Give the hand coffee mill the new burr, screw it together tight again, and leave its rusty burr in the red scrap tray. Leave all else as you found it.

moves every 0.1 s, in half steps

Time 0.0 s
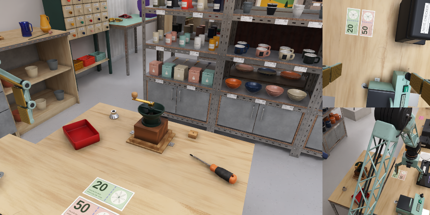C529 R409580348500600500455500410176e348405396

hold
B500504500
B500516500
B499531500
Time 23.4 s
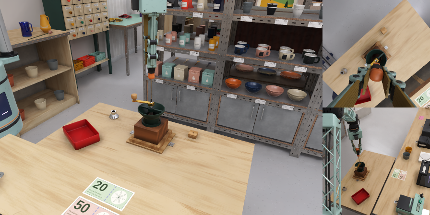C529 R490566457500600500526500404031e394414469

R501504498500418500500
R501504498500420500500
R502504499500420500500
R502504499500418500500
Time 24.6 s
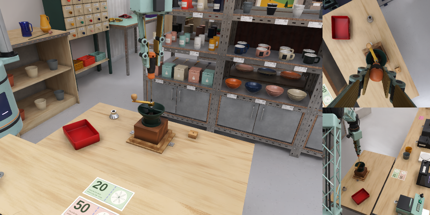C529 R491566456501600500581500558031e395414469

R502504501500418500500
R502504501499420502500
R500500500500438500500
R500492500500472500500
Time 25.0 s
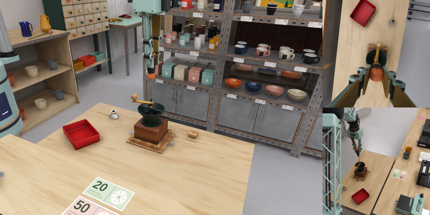C529 R492566456500600500538500593031e395414469

R498488499500512500500
R500490500499550502500
R501498498499574502500
R499500498500578500500
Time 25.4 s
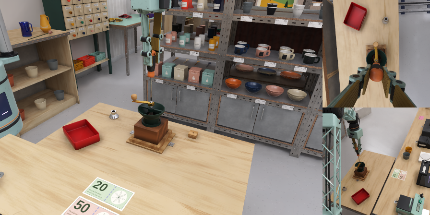C529 R491565456500600500564500577031e394414469

R498500499500578500500
R498500499500578500500
R498500499500578500500
R498500499500580500500
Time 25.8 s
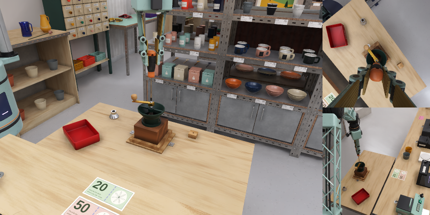C529 R491565456500600500596500527031e394414469

R498498499500580500500
R498500499500578500500
R498500501500578500500
R498500501500578500500
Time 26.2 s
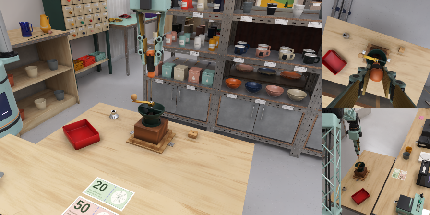C529 R490565456500600500594500466031e394413469

R499500502500580500500
R499500502500580500500
R499498502500578500500
R499498502500578500500
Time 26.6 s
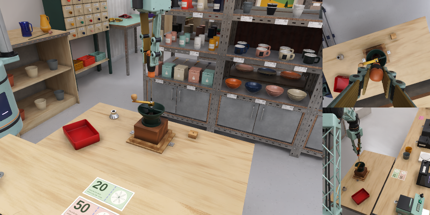C529 R490565456500600500557500418031e393413469

R499500502502578501500
R499500502502578501500
R500500500500580500500
R500500500500580500500
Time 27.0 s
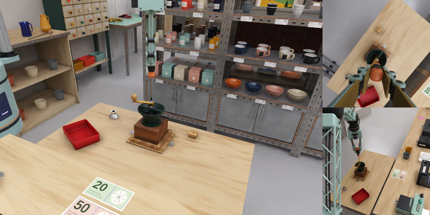C529 R490565457500600500500500400031e393413469

R499500502500578500500
R499500502500578500500
R501498502500578500500
R502498501500578500500
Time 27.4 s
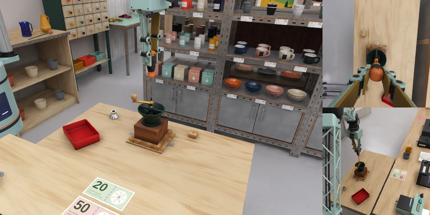C529 R490565457500600500443500418031e393413469

R502500501500578500500
R501500502500580500500
R501500502500580500500
R502500501500580500500
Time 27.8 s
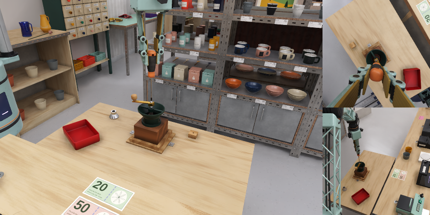C529 R491565457500600500409500459031e394413470

R502500501500578500500
R502500501500578500500
R500498500500578500500
R501504498500558500500
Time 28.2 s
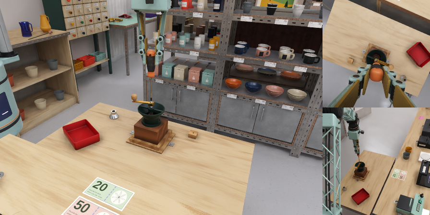C529 R491565457500600500403500526031e394414470

R501512498501526498500
R500514500
R499504502500500500500
hold
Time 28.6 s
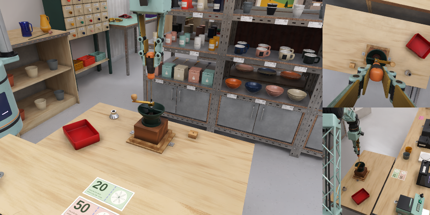C529 R491566457501600500407501537031e394414470

hold
R500504500502494501500
R498504499502464501500
R498504499500434500500
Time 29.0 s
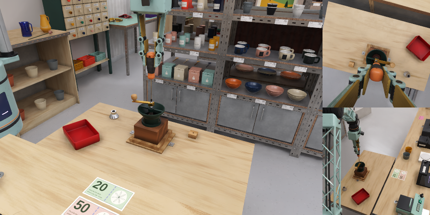C529 R491566457500600500404500526031e395414469

R498504501500422500500
R498504499500420500500
R500504500499418502500
R498504499499418502500
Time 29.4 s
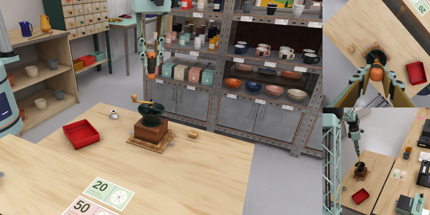C529 R491566457500600500406500467031e394414469

R498504499500418500500
R498504499500418500500
R500504500499418502500
R500504500499418502500
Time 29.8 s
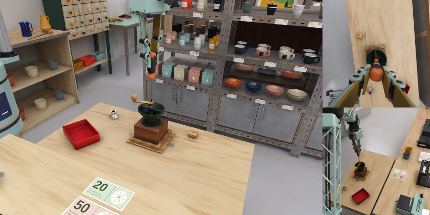C529 R490566457500600500442500418031e394414469

R499504498500418500500
R499504498500418500500
R501504498500418500500
R501504498499420502500
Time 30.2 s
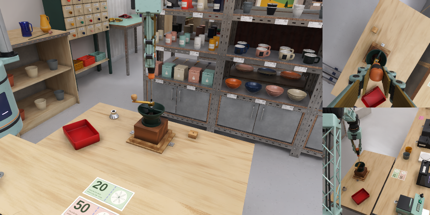C529 R490566457500600500500500400031e394414469

R499504498500418500500
R501504498500418500500
R501504498500418500500
R502504499499418502500
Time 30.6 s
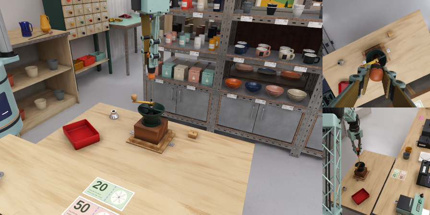C529 R490566456500600500558500419031e394414469

R501504498500418500500
R501504498500418500500
R500504500500420500500
R502504501500420500500
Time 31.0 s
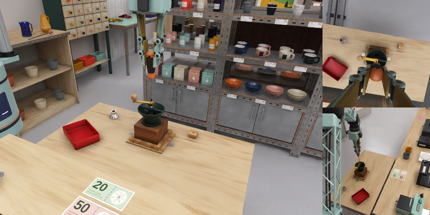C529 R490566456500600500592500460031e394414469

R502504501500418500500
R502504499500418500500
R502504499500418500500
R502504501500418500500
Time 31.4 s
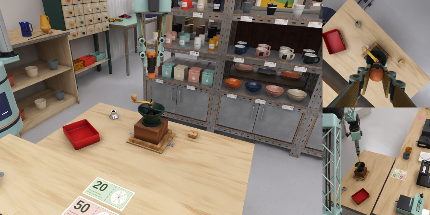C529 R491566456500600500596500528031e395414469

R502504501500418500500
R502504501500418500500
R500504500500420500500
R499504502500420500500
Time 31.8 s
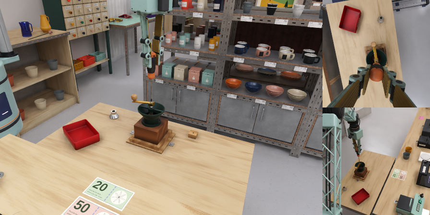C529 R491566456500600500562500578031e395415469

R499502502500430500500
R500494500500464500500
R500488500500504500500
R498490499500544500500
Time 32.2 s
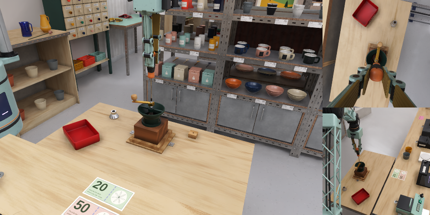C529 R491565456500600500539500592031e394414469

R498496499500570500500
R499500498500578500500
R499500498500578500500
R498500499500578500500
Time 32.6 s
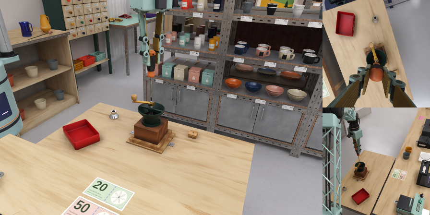C529 R491564456500600500578500562031e394414469

R498500499500578500500
R498498499500578500500
R500500500500578500500
R500500500500578500500
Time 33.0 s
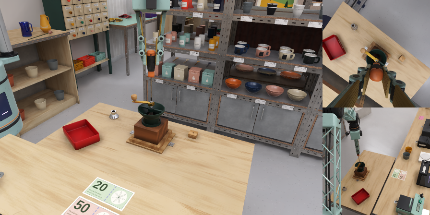C529 R491564456500600500600500499031e394413469

R498500501500580500500
R498500501500580500500
R498498501500578500500
R500498500500578500500
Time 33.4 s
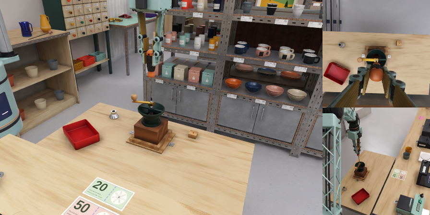C529 R490564456500600500581500442031e393413469

R499500502502580501500
R499500502502578501500
R499500502500578500500
R499500502500578500500
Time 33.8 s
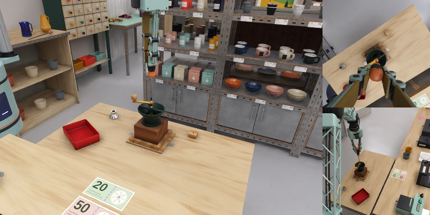C529 R490564456500600500533500406031e393413469

R499500502500578500500
R500500500500580500500
R499498502500578500500
R501500502500578500500
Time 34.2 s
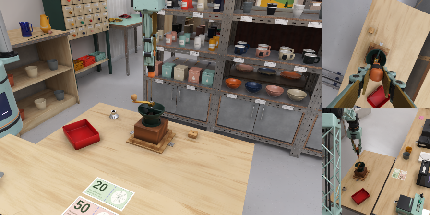C529 R490564457500600500473500404031e393413469

R501500502500578500500
R502500501500580500500
R500498500502580501500
R499500502502578501500
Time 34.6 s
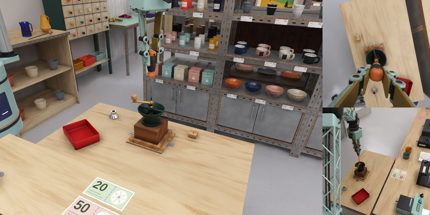C529 R490564457500600500422500437031e394413469

R502500501500578500500
R502500501500580500500
R502500501500580500500
R502500501500578500500
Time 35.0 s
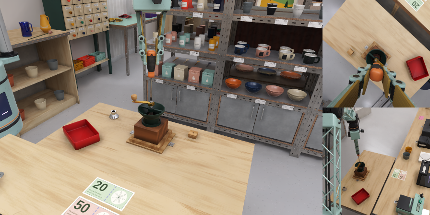C529 R491565457500600500401500486031e394414469

R502498501500578500500
R500502500500564500500
R500510500500532500500
R500514500500492500500
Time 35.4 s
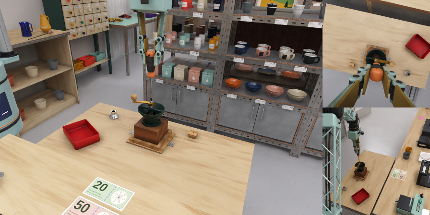C529 R491565457500600500407500536031e394414469

R500508500500452500500
R498504499500428500500
R498504499500420500500
R498504499500418500500
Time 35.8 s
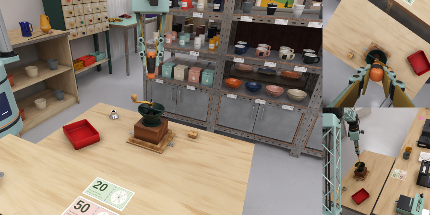C529 R491566457500600500400500491031e394414469

R498504499500418500500
R500504500500418500500
R500504500500418500500
R498504499500418500500
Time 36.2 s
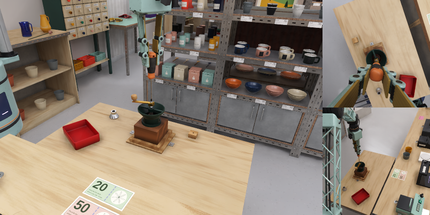C529 R490566457500600500424500435031e394414469

R498504499500420500500
R501504498500420500500
R501504498500418500500
R501504498500418500500
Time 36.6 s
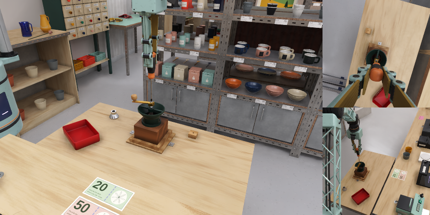C529 R490566457500600500475500403031e394414469

R500504500500418500500
R501504498500418500500
R501504498500418500500
R501504498500418500500
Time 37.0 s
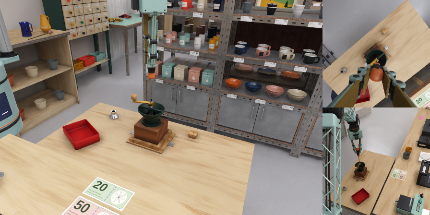C529 R490566456500600500536500407031e394414469

R500504500500418500500
R501504498500418500500
R501504498500420500500
R502504499500420500500
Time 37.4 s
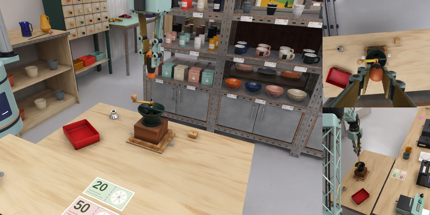C529 R490566456501600500583500445031e394414469

R502504501500418500500
R502504501500418500500
R502504501500418500500
R502504501500418500500
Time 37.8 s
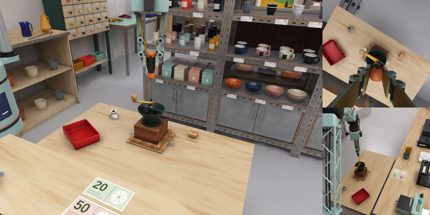C529 R491566456500600500600500503031e394414469

R502504501500418500500
R502504501500418500500
R502504501500418500500
R502504501500420500500
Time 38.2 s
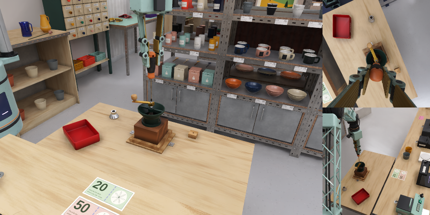C529 R491566456500600500579500561031e394414469

R502504501500420500500
R502504501500418500500
R500504500500438500500
hold
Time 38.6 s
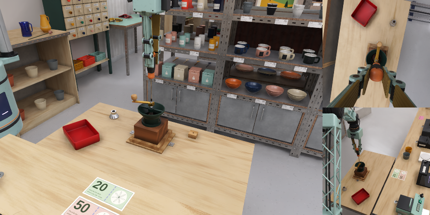C529 R491566456500600500536500593031e395414469

R500504500500494500500
hold
hold
R500498500500502500500
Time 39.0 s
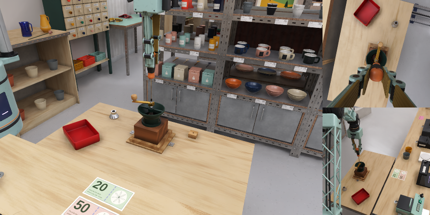C529 R492566456500600500533500594031e395414469

R498492499500506500500
R498488499500528500500
R498492499500556500500
R500498500500574500500
